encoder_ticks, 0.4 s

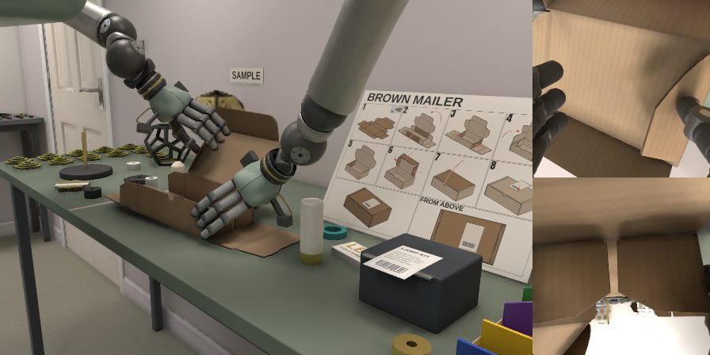R joints 60 63 -117 106 -12 14 -55, 359 -163 39, 5 74 -67, -100 7 1, 126, tips 0 -80 141, 23 76 146, 0 68 146, -23 67 145. L joints 75 30 -113 124 -28 -54 51, 439 -38 157, 50 -43 -75, 29 90 -33, 89, tips 0 54 145, 23 -52 146, 0 -52 146, -23 -52 146. Torso joints 872. Base. Camera -326 -729 322, 80 56 -23, 57 -82 0
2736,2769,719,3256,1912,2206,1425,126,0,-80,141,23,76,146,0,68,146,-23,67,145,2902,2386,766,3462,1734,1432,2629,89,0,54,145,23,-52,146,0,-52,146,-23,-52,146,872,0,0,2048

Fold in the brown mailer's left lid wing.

2734,2766,718,3255,1914,2199,1420,115,0,-70,145,23,76,145,0,57,149,-23,55,148,2884,2387,735,3390,1870,1507,2505,84,0,50,146,23,-52,146,0,-52,146,-23,-52,146,872,0,0,2048
